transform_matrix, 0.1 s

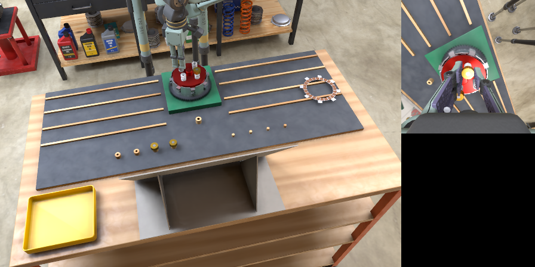R 510 -20 143, 0 0 -100, -90 43 0, 23. Base. Camera 1438 -110 926, -60 10 -79, 20 98 -3
matrix: -0.434 -0.901 -0.004 0.510 -0.901 0.434 -0.002 -0.020 0.003 0.003 -1.000 0.143; gripper: 0.023
base: 0.000 0.000 0.000

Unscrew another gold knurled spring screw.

matrix: -0.099 -0.995 -0.003 0.511 -0.995 0.099 -0.003 -0.020 0.003 0.003 -1.000 0.143; gripper: 0.038
